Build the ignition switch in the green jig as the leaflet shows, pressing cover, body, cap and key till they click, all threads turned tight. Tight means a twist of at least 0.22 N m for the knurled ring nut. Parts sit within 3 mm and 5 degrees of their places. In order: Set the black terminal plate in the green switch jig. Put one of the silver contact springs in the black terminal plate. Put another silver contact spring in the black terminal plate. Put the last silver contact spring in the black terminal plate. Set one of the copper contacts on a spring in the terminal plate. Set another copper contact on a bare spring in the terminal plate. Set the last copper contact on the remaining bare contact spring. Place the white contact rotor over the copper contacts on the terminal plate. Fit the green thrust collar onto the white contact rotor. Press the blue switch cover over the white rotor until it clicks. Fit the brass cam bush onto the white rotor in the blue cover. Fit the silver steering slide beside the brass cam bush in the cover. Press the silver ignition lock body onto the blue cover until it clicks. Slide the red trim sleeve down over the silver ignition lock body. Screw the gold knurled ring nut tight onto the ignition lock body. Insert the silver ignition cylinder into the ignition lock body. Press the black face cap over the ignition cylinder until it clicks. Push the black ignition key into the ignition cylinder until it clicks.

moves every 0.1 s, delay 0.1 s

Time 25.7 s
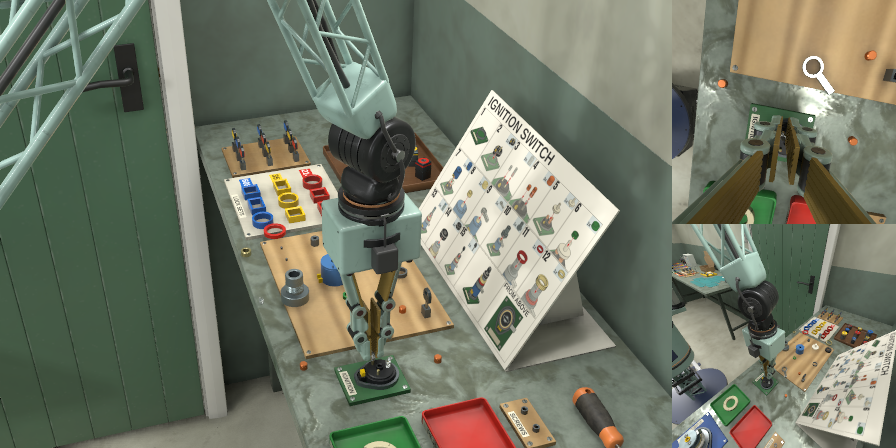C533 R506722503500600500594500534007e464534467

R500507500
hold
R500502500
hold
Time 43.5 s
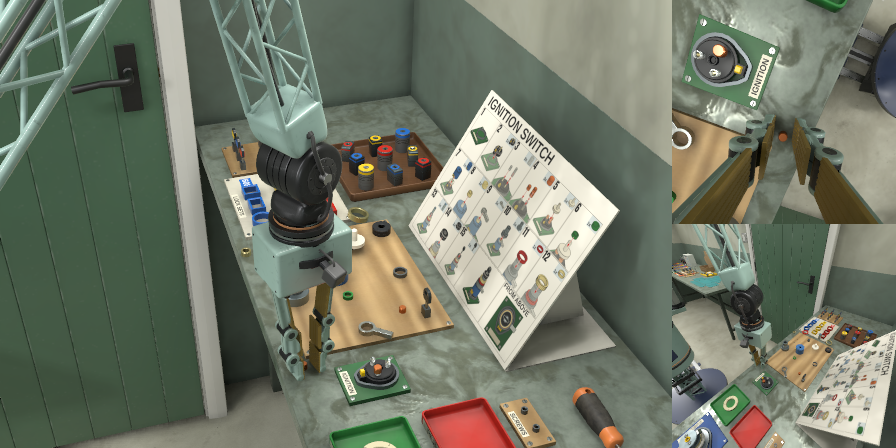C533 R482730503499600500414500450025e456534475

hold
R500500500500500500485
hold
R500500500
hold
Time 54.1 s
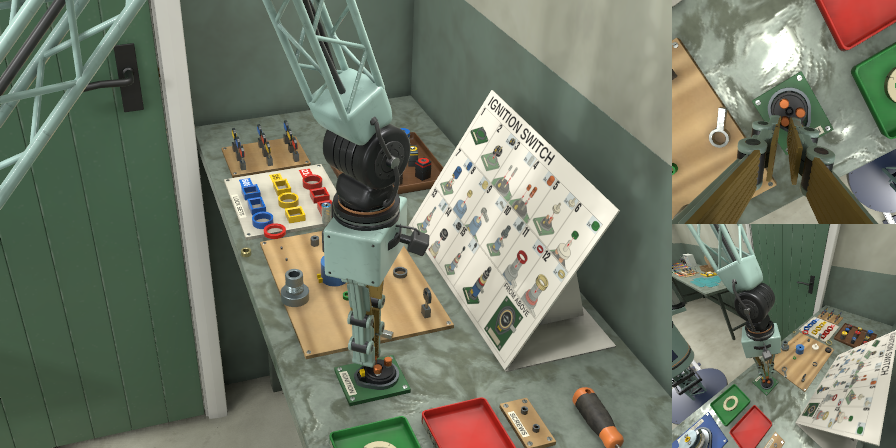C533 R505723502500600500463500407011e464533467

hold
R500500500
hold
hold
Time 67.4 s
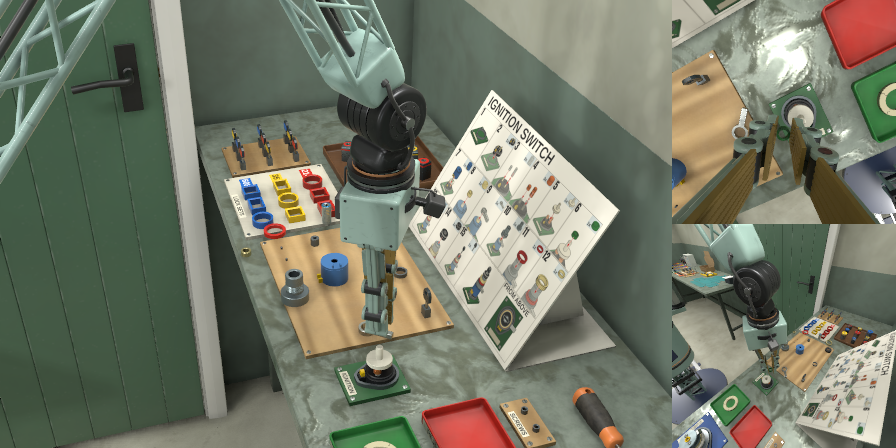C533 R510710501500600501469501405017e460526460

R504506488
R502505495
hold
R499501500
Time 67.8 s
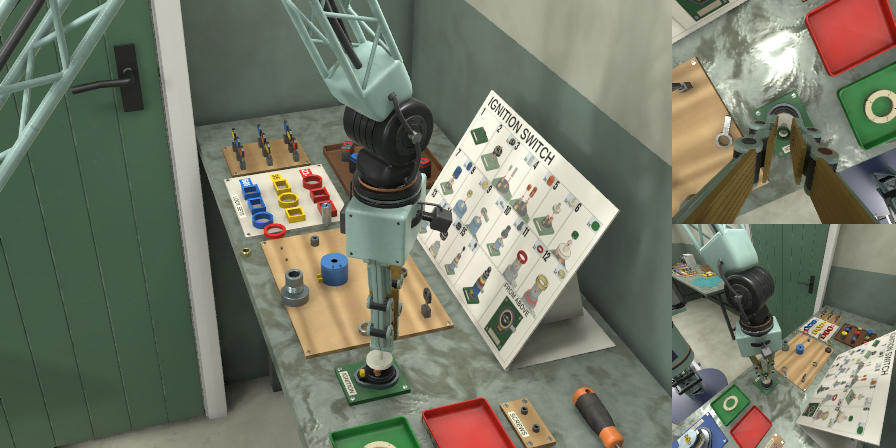C533 R511711498500600500469500405017e462527459

hold
hold
hold
R500502500
R500504500
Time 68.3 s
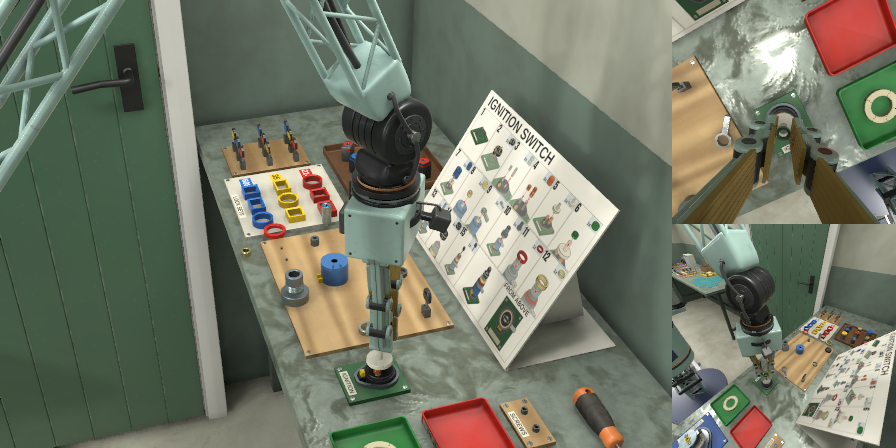C533 R511712498500600500469500405017e462527459

R500505500
R500506499
R500510500
R500514500
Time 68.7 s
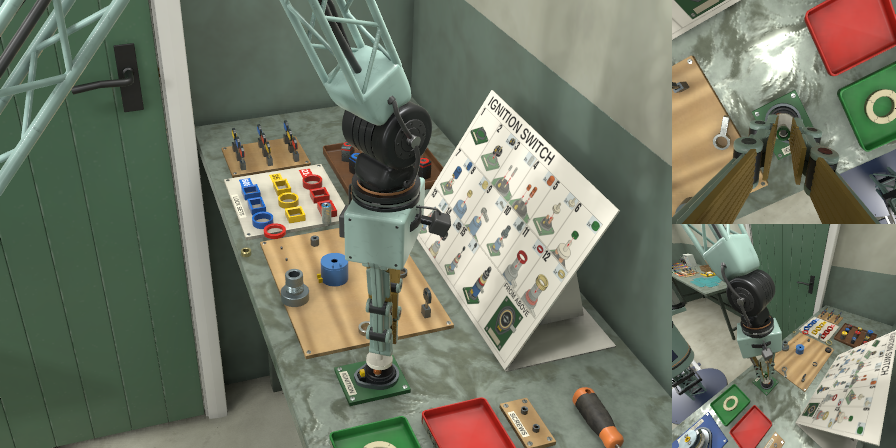C533 R511714498500600500469500405017e464529461

R500513500
R500508500
R500504500
hold
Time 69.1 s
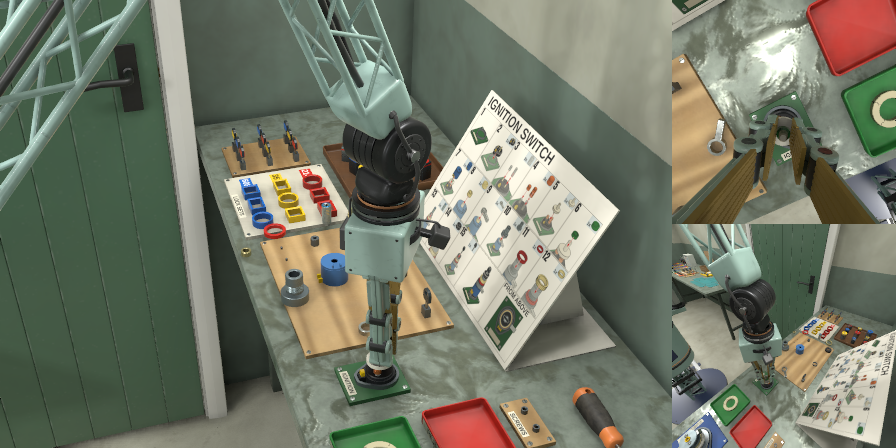C533 R511719498500600500469500405017e465531462

hold
R500500500500500500507
hold
hold
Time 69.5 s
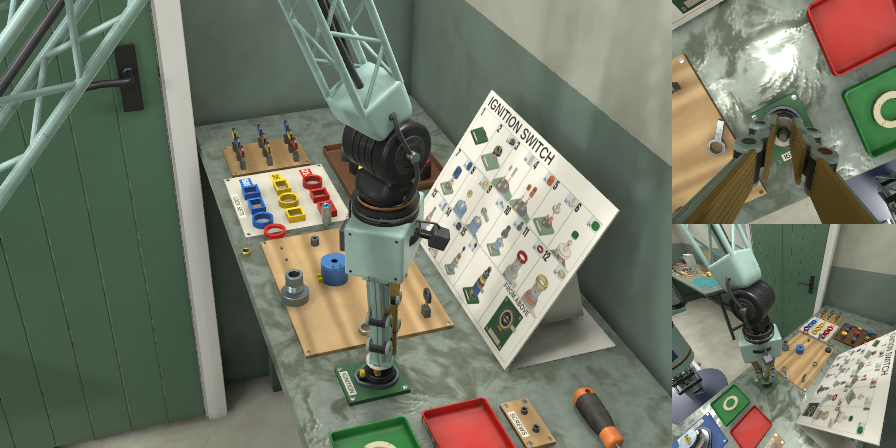C533 R511719498500600500469500405023e465531462

hold
hold
hold
R500490500
R499480502
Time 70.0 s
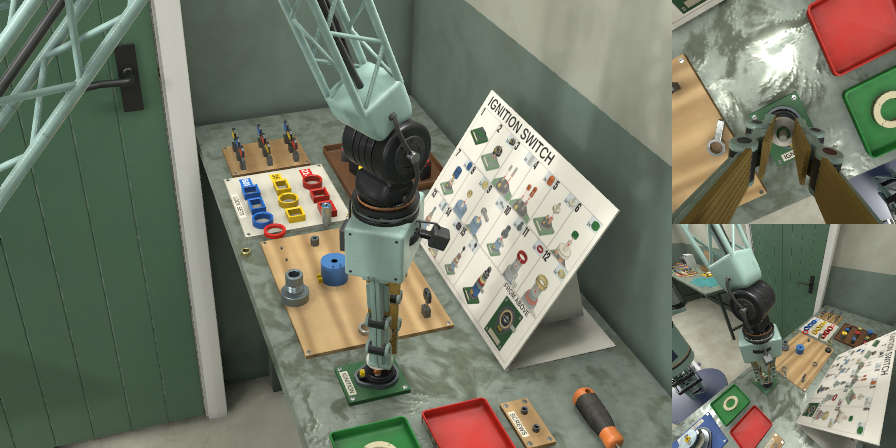C533 R511718498500600500469500405025e465531461

R495473511
R492473524500499501536
R487482541
R483493554500499500500
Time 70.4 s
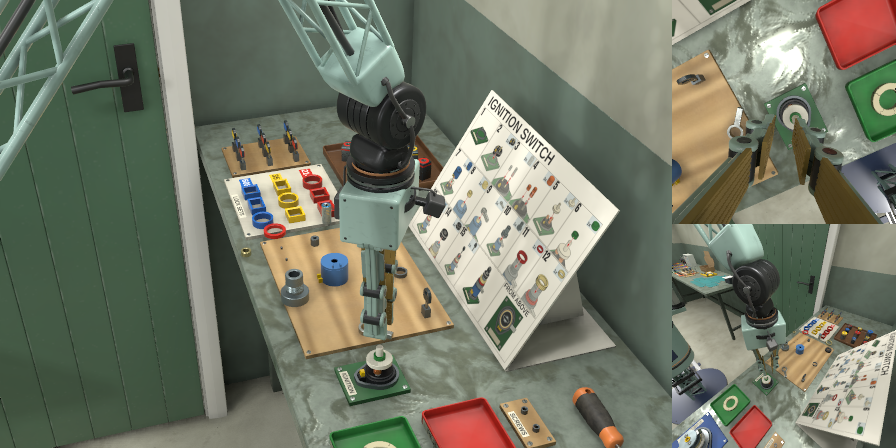C533 R508707508500600500470500405035e457526463

R480501560500499500500
R479501560
R480501560501499500500
R480502560502498500500
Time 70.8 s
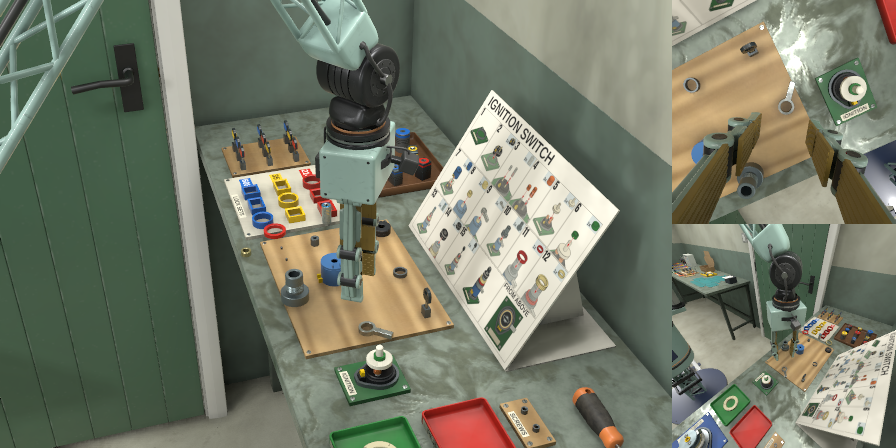C533 R501707534500600498470498404061e451532478

R481504556
R483507551502499500500
R486512542
R490514532
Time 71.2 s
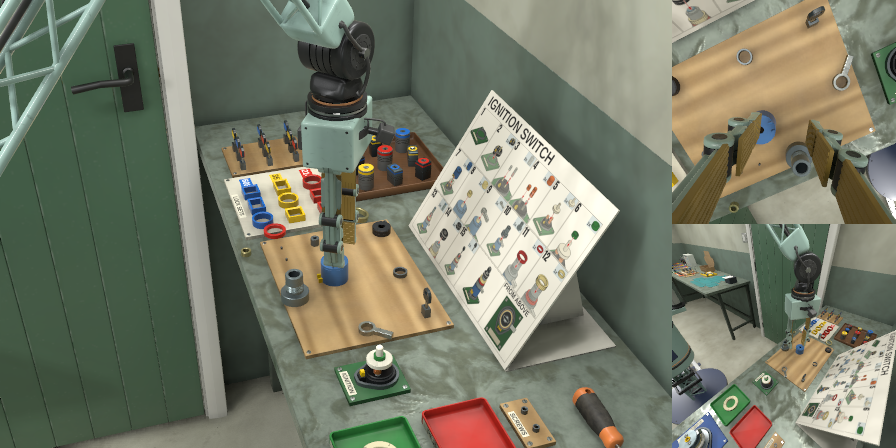C533 R494710556500600498472498404061e446540491

R494514518
R498512508
R500508502
R500504501
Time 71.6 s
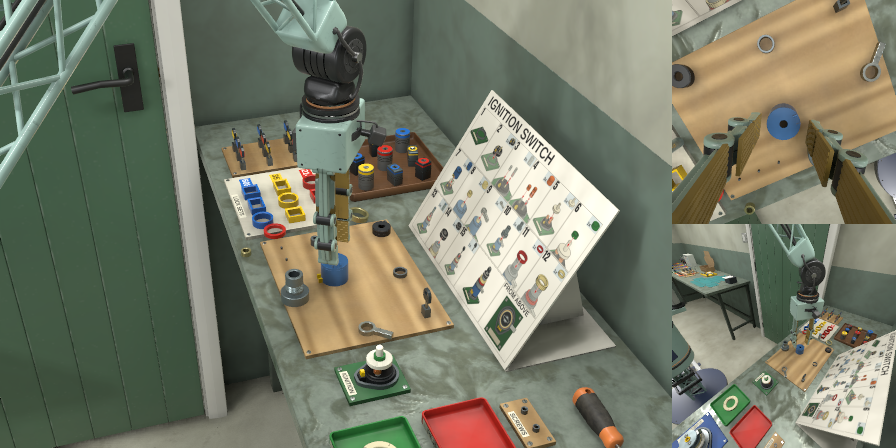C533 R493715561500600499472499404061e446544495

R500501500
hold
hold
hold
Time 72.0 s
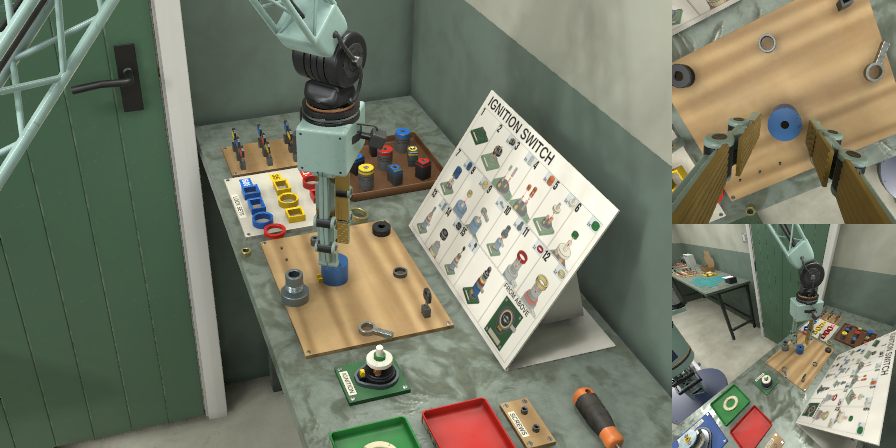C533 R493715561500600500472500404061e447544494

R500503499500499500500
R500506499
R500510499
R499513500
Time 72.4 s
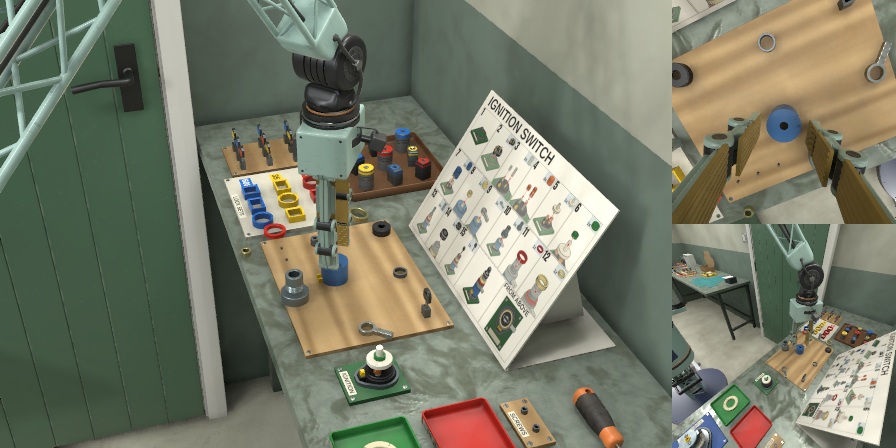C533 R493717561500600500473500404061e447545495

R500516500
R500516500
R500512500
R500507500
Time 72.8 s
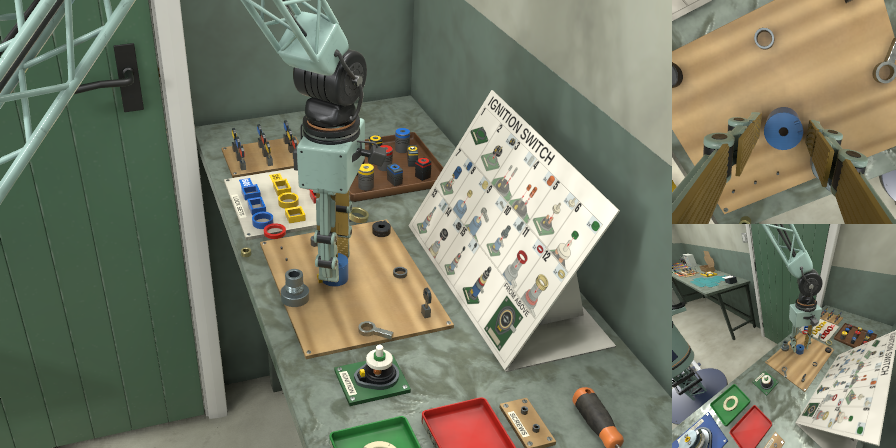C533 R493723561500600500473500404061e449549498

hold
R500501500
hold
R500500500500500501476
hold
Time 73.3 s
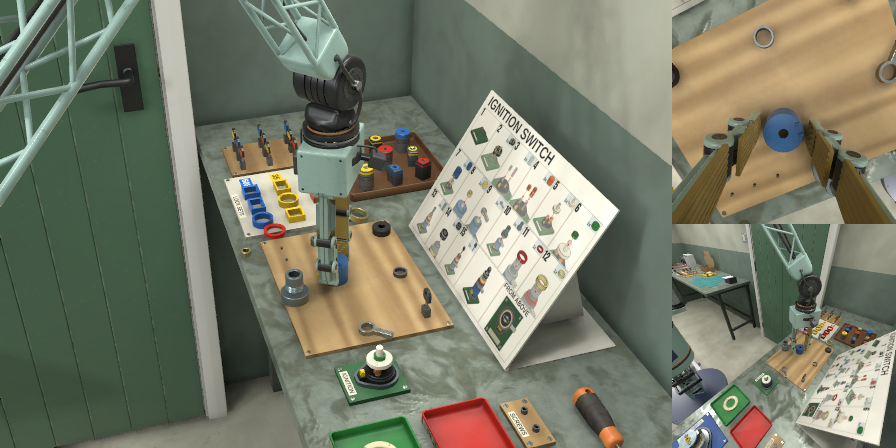C533 R493724561500600500473500404061e449550498

hold
hold
hold
hold
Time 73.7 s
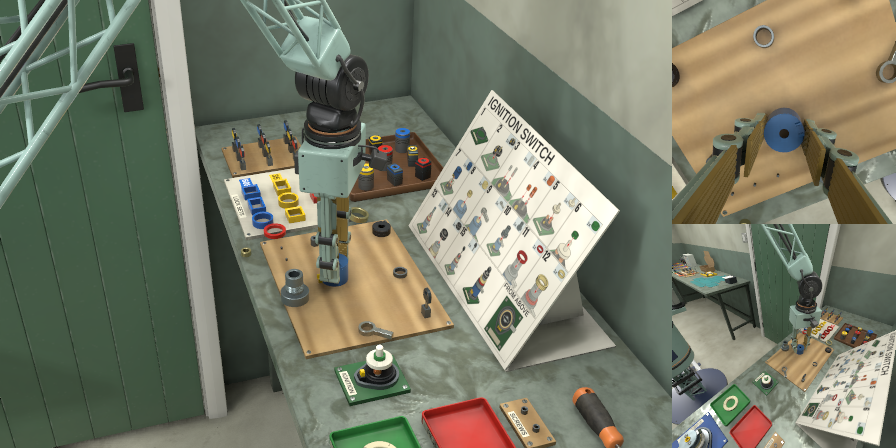C533 R493724561499600500473500404047e449550498

hold
hold
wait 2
R500490500
R501478498
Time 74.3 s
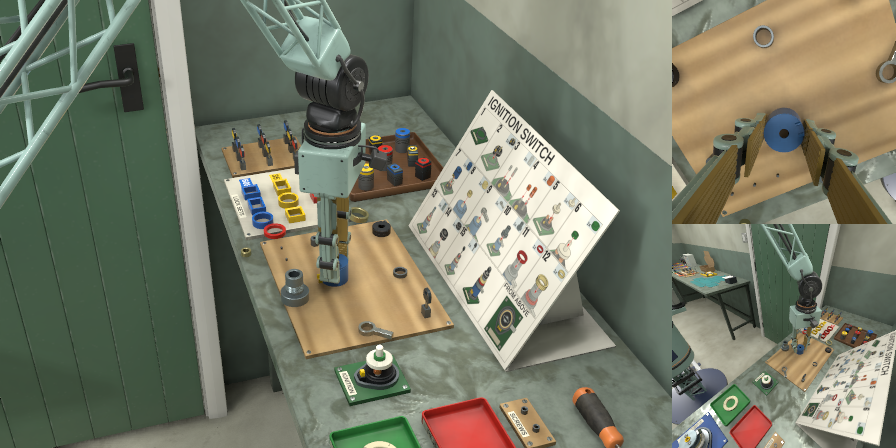C533 R493723561499600500473500404047e449549497

R504466486500499500500
R509464473
R514469458500499500500
R517478447499498501500
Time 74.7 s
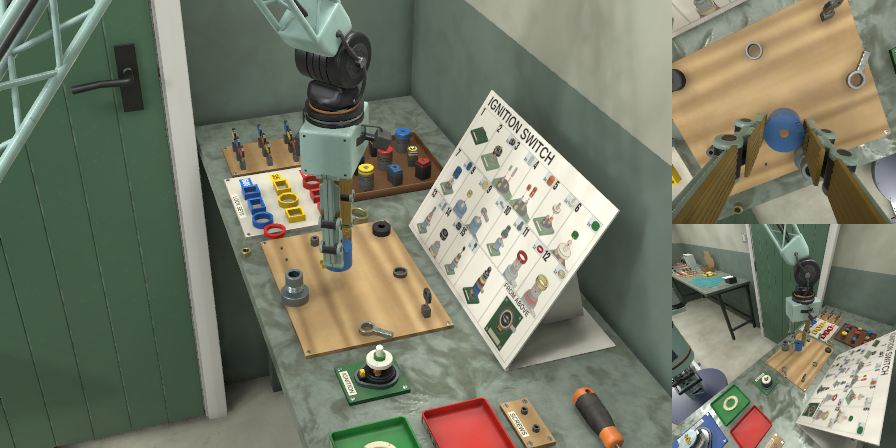C533 R496709550501600501475501403047e447536486

R519487441499498501500
R519491440498498500500
R519496439497498500500
R519498440497498500500
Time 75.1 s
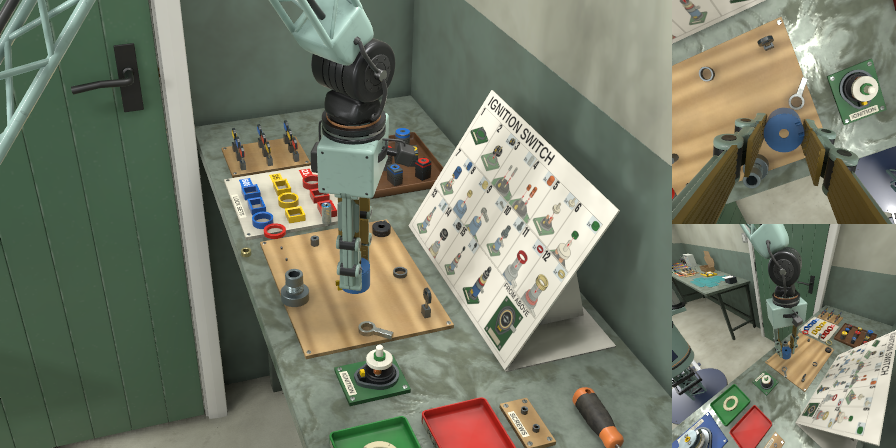C533 R503704524500600502478502403047e452527470

R519501442498498500500
R517504447498498500500
R512512460
R508519475
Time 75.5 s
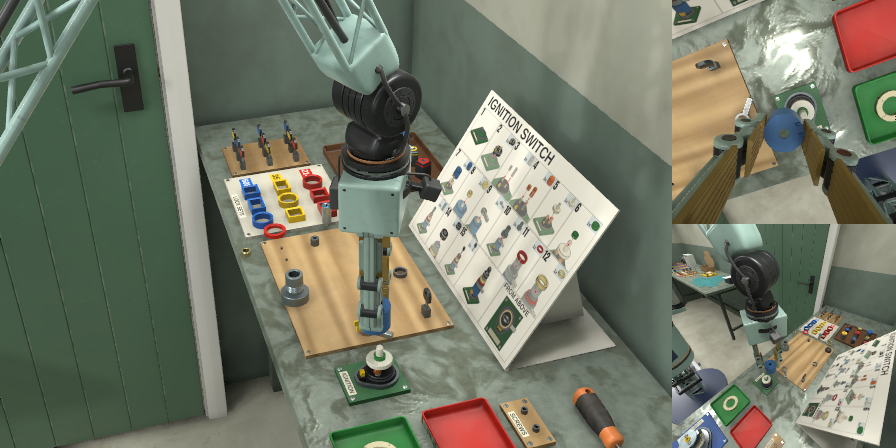C533 R509706502500600502480502402047e458524458

R504519489
R501516496
R500509500
R500504500
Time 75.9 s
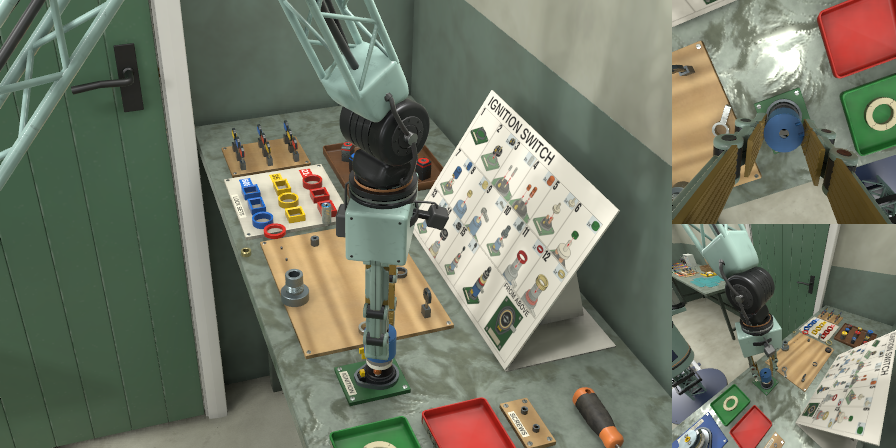C533 R510713499500600500480500402047e462527460

hold
hold
hold
R500506500500499500500
R500512500
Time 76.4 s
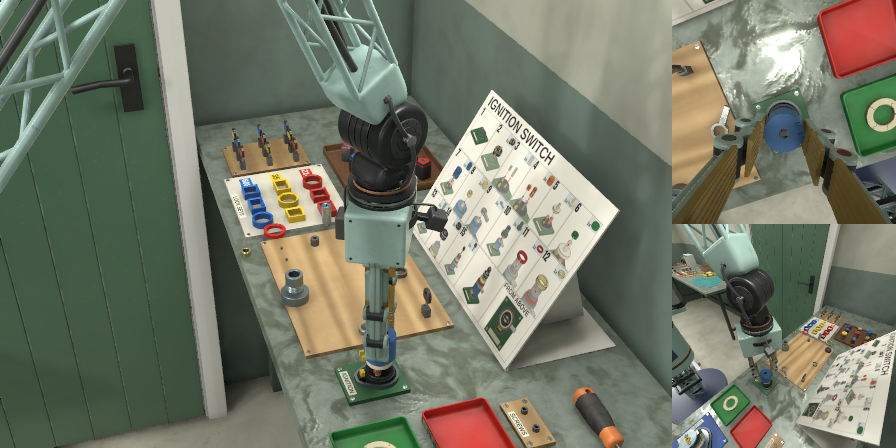C533 R510713498500600500480500402047e462528460

R500513501
R499509500
R499507500
R500507500
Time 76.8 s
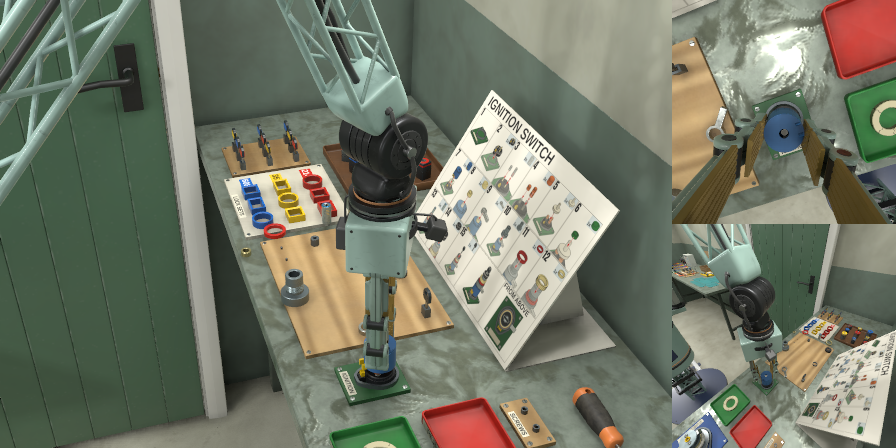C533 R509718499500600500481500402047e464531462

R500506500
R500506500
hold
hold
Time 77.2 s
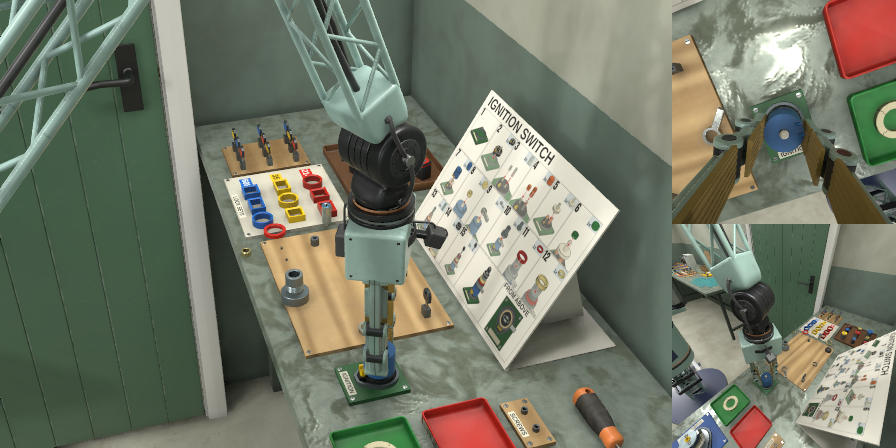C533 R509721499500600500481500402047e466532463

hold
hold
R500502500
R500505500
R500506500
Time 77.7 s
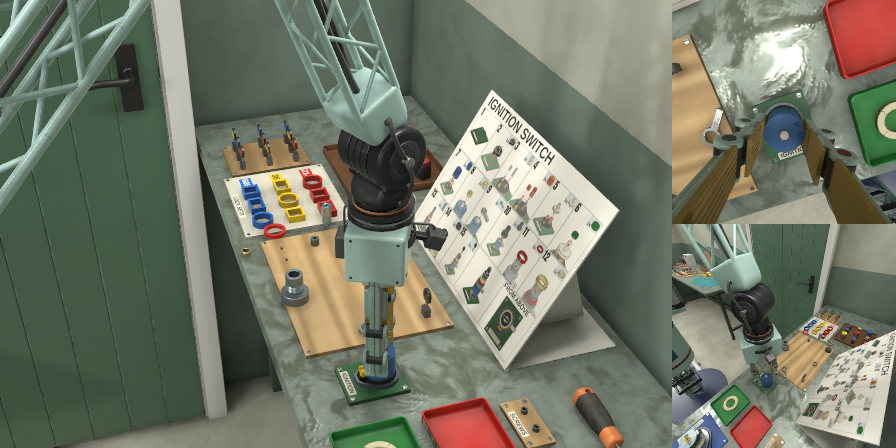C533 R509721499500600500481500402047e466533463

R500509500
R500510500
R500512500
R500513500
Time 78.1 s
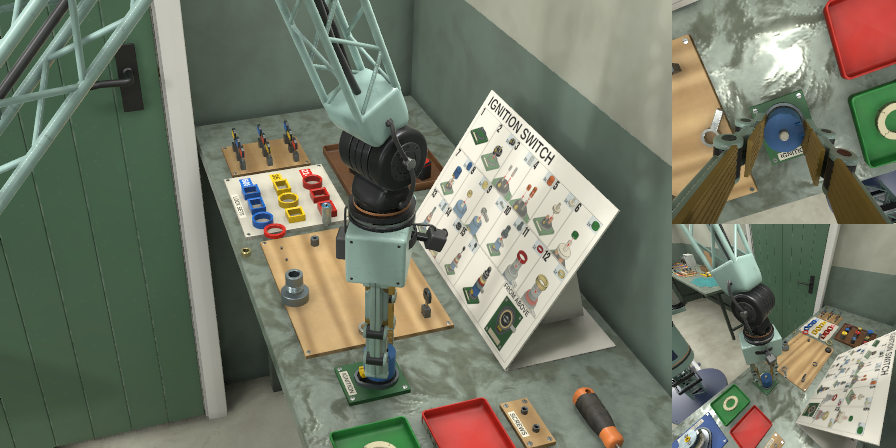C533 R510721499500600500481500402047e466533464

hold
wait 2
R500509500
R500506500
R500504500
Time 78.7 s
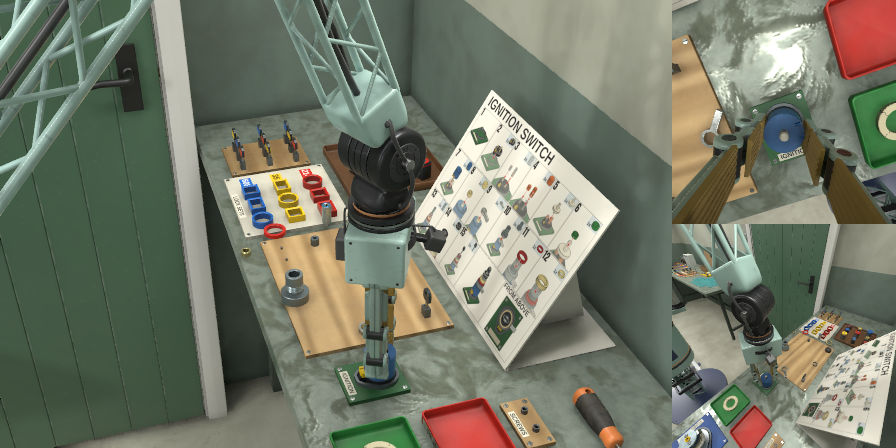C533 R510722499500600500481500402047e466533464

R500501500
R500499500
R500497500
R500496500
R500495500
